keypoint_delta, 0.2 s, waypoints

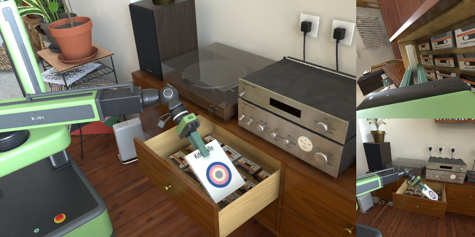R 16 744 922, 44 61 -66, -36 79 49, 14. Camera 920, -5 53 84, 99 10 0

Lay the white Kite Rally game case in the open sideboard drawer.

R500546500499502501502495497
